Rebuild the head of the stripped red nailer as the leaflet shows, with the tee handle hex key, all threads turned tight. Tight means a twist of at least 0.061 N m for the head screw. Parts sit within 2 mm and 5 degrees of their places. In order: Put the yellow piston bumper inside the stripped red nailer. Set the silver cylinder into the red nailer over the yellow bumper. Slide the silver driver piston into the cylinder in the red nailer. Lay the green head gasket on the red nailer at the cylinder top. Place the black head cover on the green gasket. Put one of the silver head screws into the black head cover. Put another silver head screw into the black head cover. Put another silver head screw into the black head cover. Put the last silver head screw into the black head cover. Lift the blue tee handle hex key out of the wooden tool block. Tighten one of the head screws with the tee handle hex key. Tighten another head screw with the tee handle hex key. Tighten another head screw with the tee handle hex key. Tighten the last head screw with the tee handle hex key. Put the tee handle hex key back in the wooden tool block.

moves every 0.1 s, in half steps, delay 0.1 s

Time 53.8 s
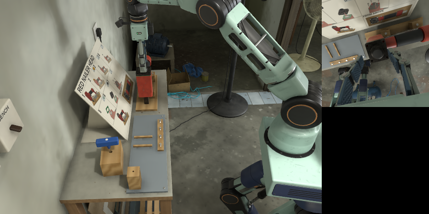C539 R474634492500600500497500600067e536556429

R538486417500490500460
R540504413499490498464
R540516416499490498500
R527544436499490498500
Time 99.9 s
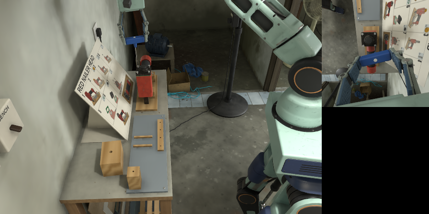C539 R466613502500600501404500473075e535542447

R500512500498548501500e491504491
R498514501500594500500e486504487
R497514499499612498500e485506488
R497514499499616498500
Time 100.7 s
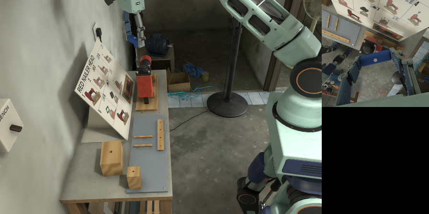C539 R466613502500600501453499589075e531543443

R496514502498618501500
R496514500500620500500
R496514502500618500500
R496514502500616500500
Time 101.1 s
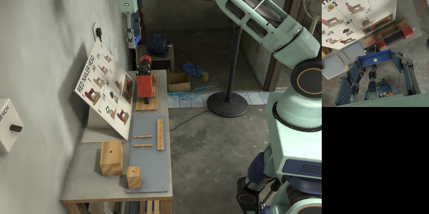C539 R466613502500600500540500592075e529545441

R497514504500616500500
R499514503501616502500
R499514503501618502500
R498514501500618500500
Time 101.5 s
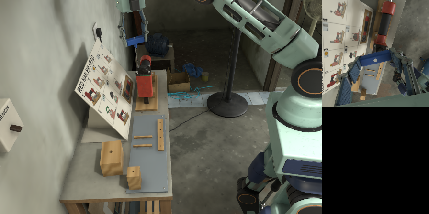C539 R466613503500600500596500528075e527546440

R496514502500618500500
R500508500500618500500e486506482
R500508500502616499500
R500508500502616499500
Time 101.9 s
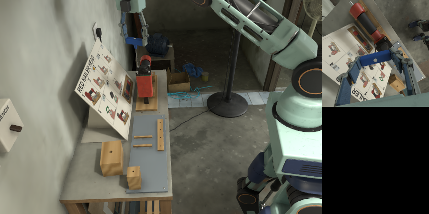C539 R466614503499600499582500443075e525547437

R500508500500616500500
R500508500500616500500
R498508501500618500500
R497508499500618500500
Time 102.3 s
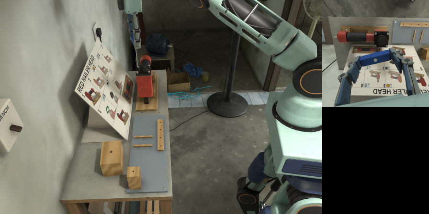C539 R466614503499600500508500400075e523548436

R497508499500618500500
R497508499500610500500
R497508499500566500500
R498508501500522500500
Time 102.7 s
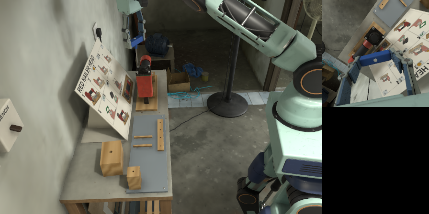C539 R466614502500600500433500426075e522550434

hold
hold
R499494498
R499484498500492500500
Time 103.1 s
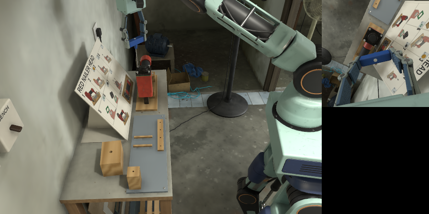C539 R466614502500600500430500429075e522549434

R500482500500452500500
R501492502500408500500e505498506
R500500500500388500500e504498503
R500502500500384500500
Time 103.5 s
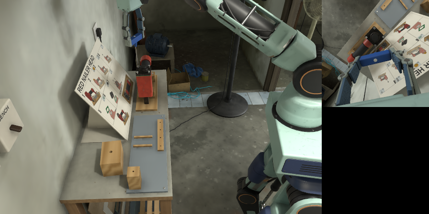C539 R466612502500600500470500405075e523549435

R501500502500384500500
R501498502500386500500
R498500501500384500500
R498500501500384500500
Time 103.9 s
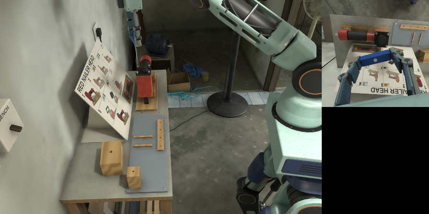C539 R466612503500600500555500416075e525547438

R498500501500384500500
R500498500500386500500
R500498500500384500500
R499500498500384500500
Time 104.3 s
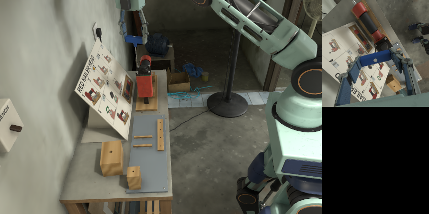C539 R466612503500600500599500490075e527546440

R498502501500386500500e504498503
R500500500500384500500
R499500498500384500500
R499500498500386500500
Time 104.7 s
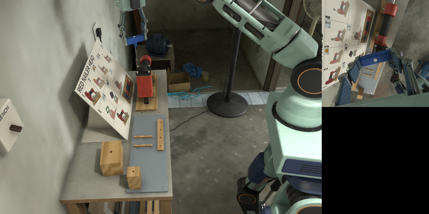C539 R466612503500600500571500570075e528545441

R500500500500384500500
R500500500500384500500
R499498498500386500500
R499498498500386500500
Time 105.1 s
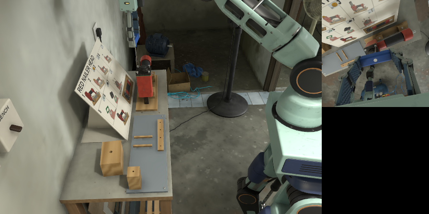C539 R466612503500600499490500600075e530544443

R502500499500384500500
R502502499500384500500
R502500499500384500500
R500500500500384500500
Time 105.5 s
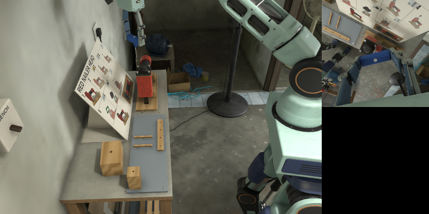C539 R466612502500600499417500555075e533543445

R500500500500384500500
R500500500500384500500e506496503
R500498500501384502500
R500500500500390500500
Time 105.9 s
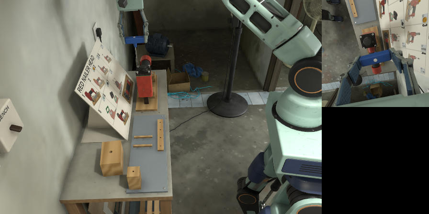C539 R466612502500600500405500470075e534542447

R502500499500422500500
R502502499500456500500e517502525
R502498499500478500500
Re510504515
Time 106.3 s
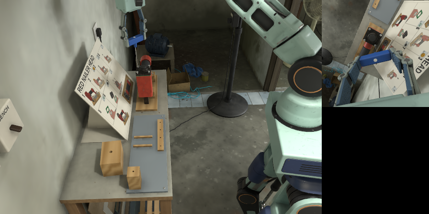C539 R466612502500600500432500427075e537543450

hold
hold
R500504500
R499506498
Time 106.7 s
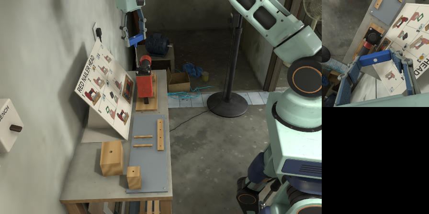C539 R466612502500600500433500426075e538543451

R499510498
R499512498500508500500
R500514500500548500500
R498516501500592500500
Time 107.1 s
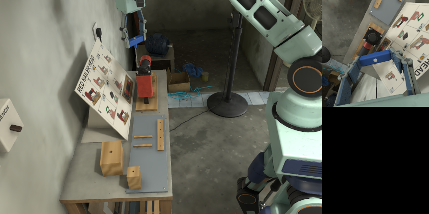C539 R466613502499600500427500431075e538543451

R497516499499614498500
R497516499499618498500
R497516499499618498500
R497516499498618501500
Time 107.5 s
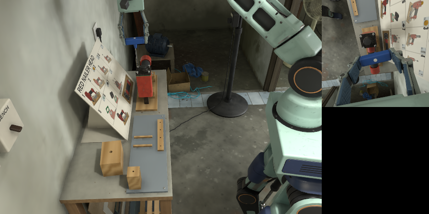C539 R466613502499600500400499508075e536543448

R497516499498620501500
R497516499497616499500
R495516498497618499500
R495516498497618499500
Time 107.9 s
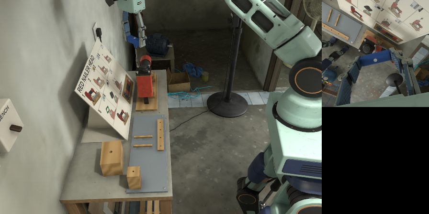C539 R466613502499600500444499583075e534543446

R496516497498616501500
R497516499498618501500
R497516499498618501500
R496516500498616501500
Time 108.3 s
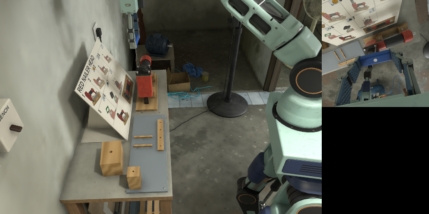C539 R466613502500600501529499596075e532544444

R496516500498616501500
R497516499498618501500
R497516499498618501500
R497516499498618501500
